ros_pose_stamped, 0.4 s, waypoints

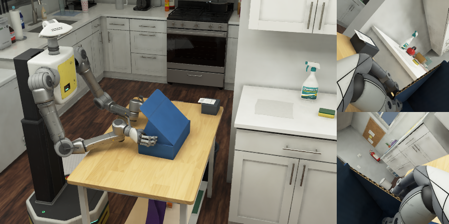R 700 -169 126, 94 29 -16, 29 -96 0, 26, tips 15 30 134, 25 72 136, 6 72 135, -12 72 131. L 715 151 127, 83 -53 -16, -54 -84 0, 1, tips 17 -39 134, 25 -56 135, 6 -56 135, -12 -49 130. Base. Camera 1169 -2017 1245, -18 87 -45, 98 21 0
right_pose: {position: {x: 0.6996, y: -0.1690, z: 0.1262}, orientation: {x: -0.753, y: -0.115, z: -0.641, w: 0.095}}
right_gripper: {position: 0.0259}
right_thumb: {thumb_x: 0.0151, thumb_y: 0.0296, thumb_z: 0.1342}
right_index: {index_x: 0.0246, index_y: 0.0716, index_z: 0.1356}
right_middle: {middle_x: 0.0064, middle_y: 0.0718, middle_z: 0.1350}
right_ring: {ring_x: -0.0116, ring_y: 0.0723, ring_z: 0.1314}
left_pose: {position: {x: 0.7147, y: 0.1514, z: 0.1266}, orientation: {x: 0.730, y: -0.215, z: 0.624, w: 0.181}}
left_gripper: {position: 0.0011}
left_thumb: {thumb_x: 0.0166, thumb_y: -0.0389, thumb_z: 0.1343}
left_index: {index_x: 0.0246, index_y: -0.0561, index_z: 0.1349}
left_middle: {middle_x: 0.0060, middle_y: -0.0563, middle_z: 0.1353}
left_ring: {ring_x: -0.0116, ring_y: -0.0492, ring_z: 0.1300}
base: {forward: 0.0000, left: 0.0000, turn_left: 0.000}

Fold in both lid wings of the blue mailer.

right_pose: {position: {x: 0.6954, y: -0.1708, z: 0.1265}, orientation: {x: -0.754, y: -0.114, z: -0.640, w: 0.095}}
right_gripper: {position: 0.0255}
right_thumb: {thumb_x: 0.0150, thumb_y: 0.0300, thumb_z: 0.1341}
right_index: {index_x: 0.0246, index_y: 0.0715, index_z: 0.1356}
right_middle: {middle_x: 0.0066, middle_y: 0.0720, middle_z: 0.1354}
right_ring: {ring_x: -0.0115, ring_y: 0.0731, ring_z: 0.1313}
left_pose: {position: {x: 0.7148, y: 0.1490, z: 0.1254}, orientation: {x: 0.728, y: -0.219, z: 0.622, w: 0.186}}
left_gripper: {position: 0.0000}
left_thumb: {thumb_x: 0.0176, thumb_y: -0.0538, thumb_z: 0.1293}
left_index: {index_x: 0.0219, index_y: -0.0449, index_z: 0.1298}
left_middle: {middle_x: 0.0057, middle_y: -0.0484, middle_z: 0.1314}
left_ring: {ring_x: -0.0116, ring_y: -0.0497, ring_z: 0.1305}
